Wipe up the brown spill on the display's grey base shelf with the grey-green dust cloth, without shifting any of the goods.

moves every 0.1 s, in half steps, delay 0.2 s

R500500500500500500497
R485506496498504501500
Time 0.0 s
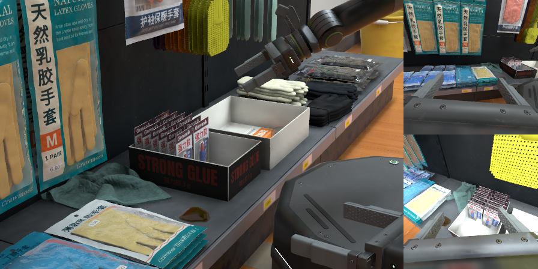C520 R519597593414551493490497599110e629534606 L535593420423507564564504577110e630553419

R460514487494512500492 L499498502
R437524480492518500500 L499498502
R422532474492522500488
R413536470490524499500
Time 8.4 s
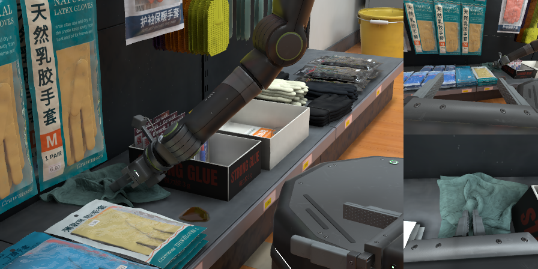C520 R447654576427562530538499593008e538569573 L535594420423507564564504577110e630553419

R548472470492506485500
R568488459489508478500
R578498451489508474500
R582502450487508473500
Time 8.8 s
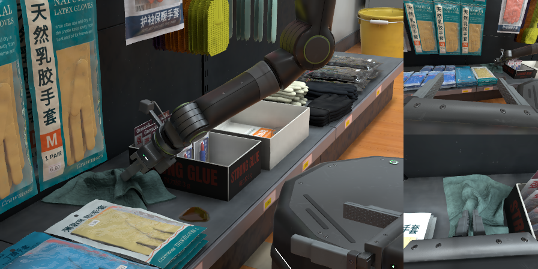C520 R457645571434569529541501591008e552572574 L535593420423507564564504577110e630553419

R580502450485508473500
R582504452485506471500
R578506457485504471500
R573510462485502471500
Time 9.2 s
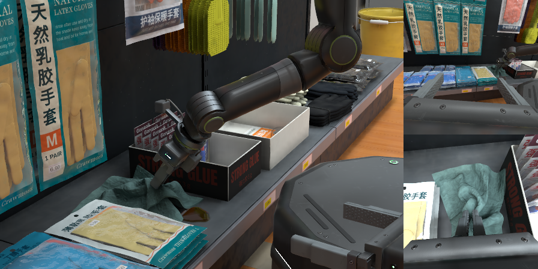C520 R475645560452584524546501589008e565572568 L535594420423507564564504577110e630553419

R562514470486502475500
R555518476489500480500
R540522482493500488500
R527526487496500493500
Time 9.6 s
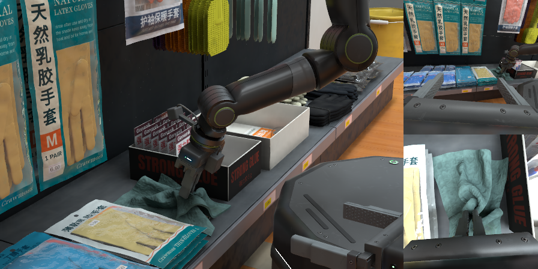C520 R489647553469593517547500588008e571571564 L535594420423507564564504577110e630553419

R519530491
R514528494
R507516496
R502504499
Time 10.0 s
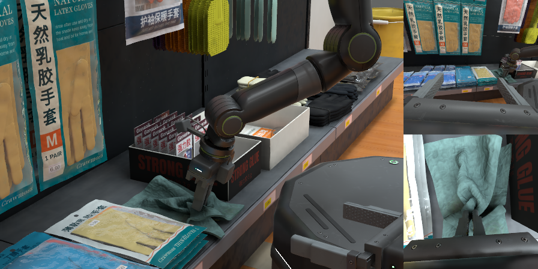C520 R496654549475596513547500588008e573571563 L535594420423507564564504577110e630553419

hold
hold
hold
hold
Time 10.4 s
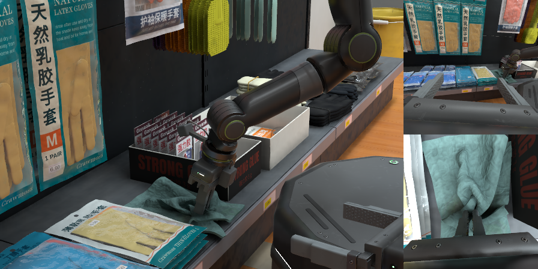C520 R497655549475596513547500588008e573571562 L535594420423507564564504577110e630553419

hold
R499502502
R483502510504502507500
R466502518508502515500
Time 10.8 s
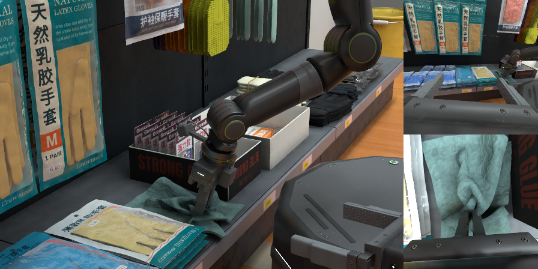C520 R497655549475596513547500588008e573571562 L535594420423507564564504577110e630553419

R455500521509500519500
R452498522511500520500
R460496526512500518500
R468494526508500517500
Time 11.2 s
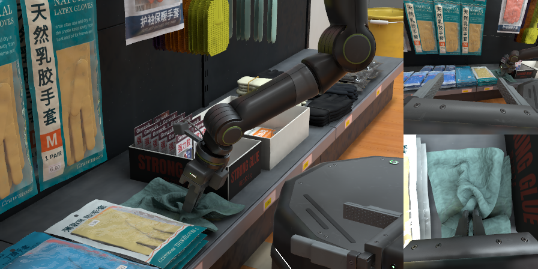C520 R489655552464591519547500588008e570571563 L535594420423507564564504577110e630553419

R490496528504500509500
R513500527500500500500
R533504509496500493500
R542508491492500485500
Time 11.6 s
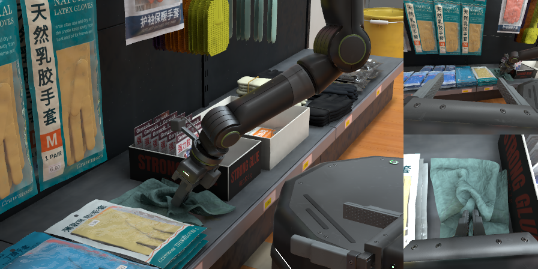C520 R484655558456587523547500588008e568572565 L535594420423507564564504577110e630553419

R547508482489500480500
R548508478489500480500
R537508477490500483500
R520506479493500488500
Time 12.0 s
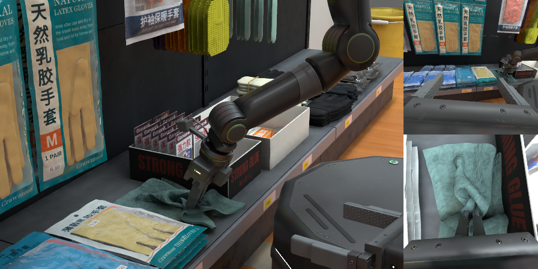C520 R493656556466592518547500588008e573571566 L535594420423507564564504577110e630553419

R494506490500500500500
R470504502506500510500
R456502515510500515500
R452502522512500518500
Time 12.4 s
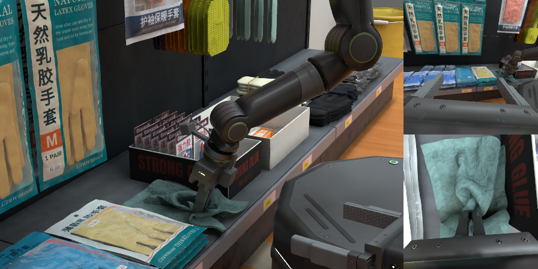C520 R495656553470594516547500588007e574571565 L535594420423507564564504577110e630553419

R454498523509500519500
R462496518508500517500
R478498513506502510500
hold
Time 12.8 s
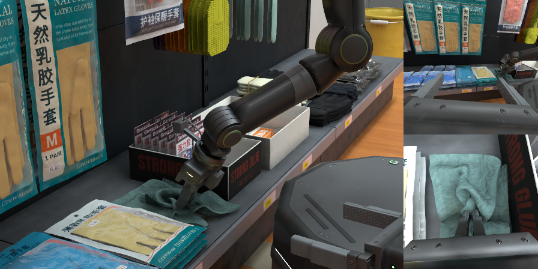C520 R485655557458588522547500588007e569572565 L535594420423507564564504577110e630553419

R498500501
hold
R498498501
R491484504500498500500
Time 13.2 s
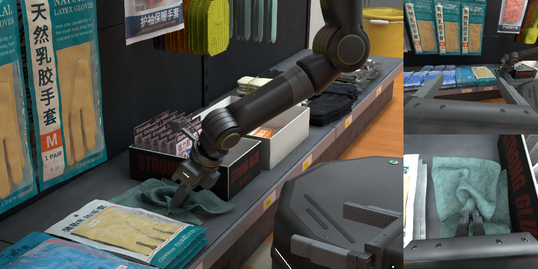C520 R483655558455586524548500588007e568572565 L535593420423507564564504577110e630553419

R481466507
R467460514501498504500
R455462521504496509500
R439474531508494517500
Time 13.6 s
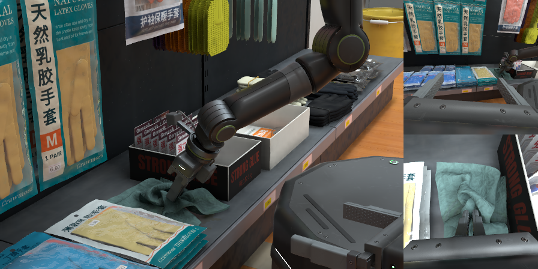C520 R481650559455586524547500588007e568572566 L535594420423507564564504577110e630553419

R427490540512494524500
R419496544513492527500
R420496542511492526500
R427498538510492524500
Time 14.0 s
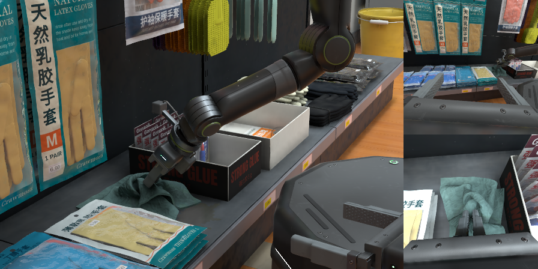C520 R468646565444579527544500590007e562572570 L535594420423507564564504577110e630553419

R436502534509494521500
R451510528506496514500
R466518519504498507500
R475524514
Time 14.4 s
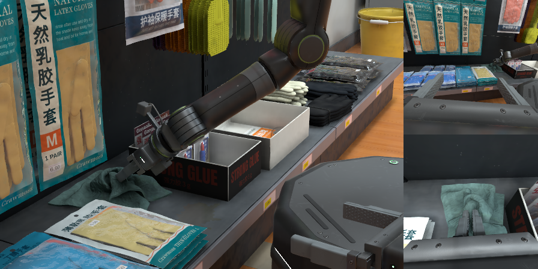C520 R450647574429564529538500592007e549572575 L535594420423507564564504577110e630553419

R483524510
R490514507
hold
hold
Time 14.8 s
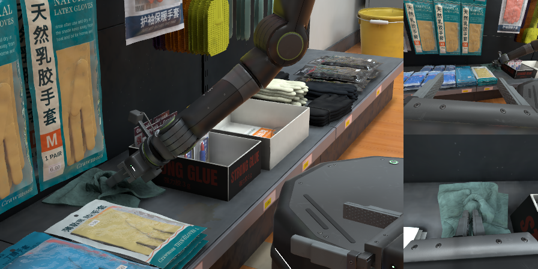C520 R445652577427562530538500593007e539570574 L535594420423507564564504577110e630553419

hold
hold
R500498500499498502540
R500496500499498502540
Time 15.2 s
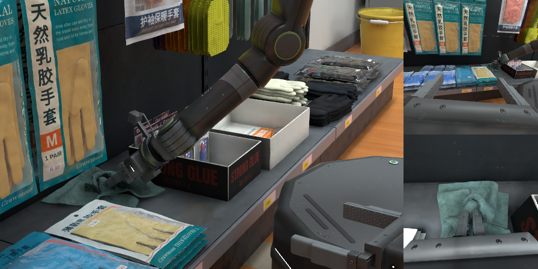C520 R445652577427562530538500593007e538569574 L535594420423507564564504577110e630553419

R500492500500500500540
R500492500500500500540
R502494501500500500540
R502490501500500500540
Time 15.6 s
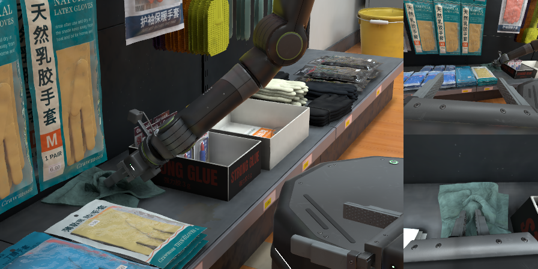C520 R445651577427562529537500593025e538570575 L535594420423507564564504577110e630553419

R505476495500500500534
R513462491
R519450491
R522442489
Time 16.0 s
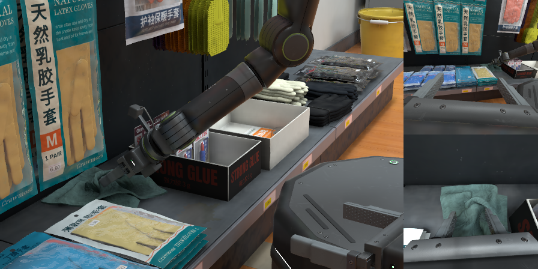C520 R446647576427562529537500593066e542570576 L535594420423507564564504577110e630553419

R525438486
R525440486
R526444489
R534448491500498500509
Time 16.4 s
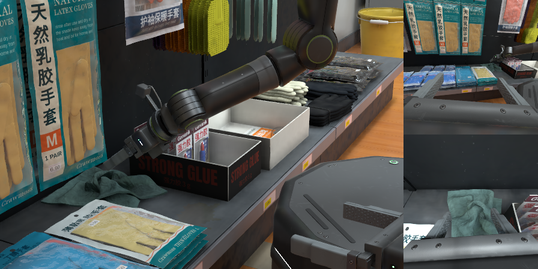C520 R451634573427562529537500593080e554572576 L535594420423507564564504577110e630553419

R547452494500494500500
R563454499499492502519
R574460502499490502500
R582464504500488500523
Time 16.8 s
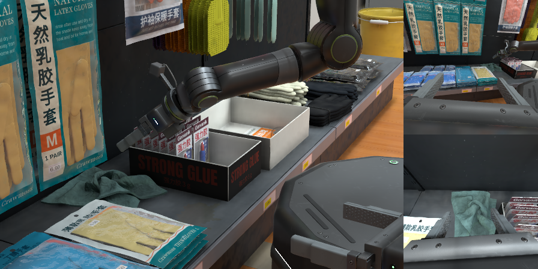C520 R460623572426562527534500594080e567572575 L535594420423507564564504577110e630553419

R578468505500488500500
R567470504499490502503
R551478502500492500500
R534486503500494500500
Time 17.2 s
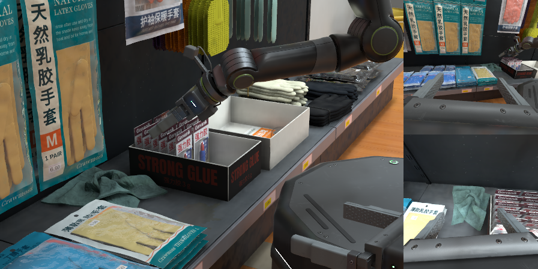C520 R477615572424562520526500597110e587569575 L535593420423507564564504577110e630553419

R516494502
hold
R500500500
hold
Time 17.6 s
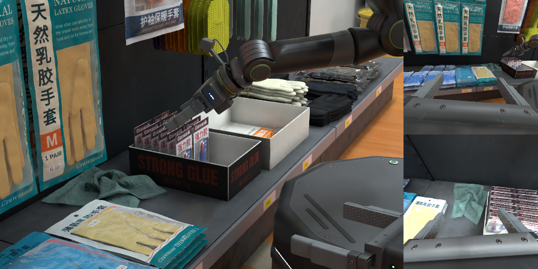C520 R483612573423562518523500597110e596566575 L535594420423507564564504577110e630553419

hold
hold
hold
hold
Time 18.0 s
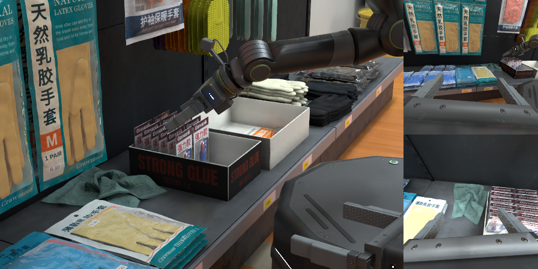C520 R483612573423562518523500597110e596566574 L535594420423507564564504577110e630553419

hold
hold
hold
hold
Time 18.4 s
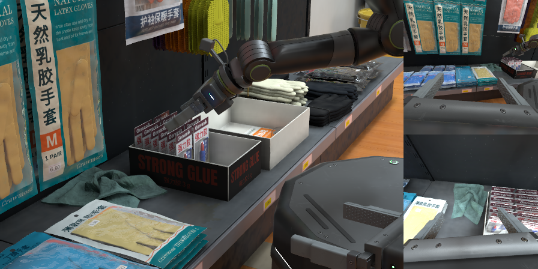C520 R483612573423562518523500597110e596566574 L535594420423507564564504577110e630553419

hold
hold
hold
hold
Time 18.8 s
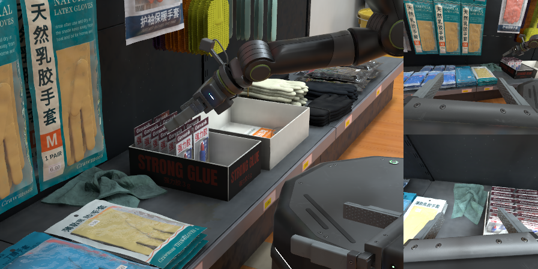C520 R483612573423562518523500597110e596566574 L535594420423507564564504577110e630553419

hold
hold
hold
hold
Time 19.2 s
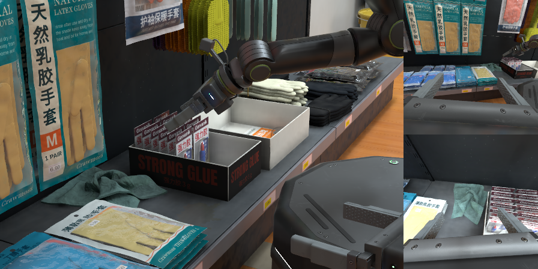C520 R483612573423562518523500597110e596566574 L535594420423507564564504577110e630553419

done
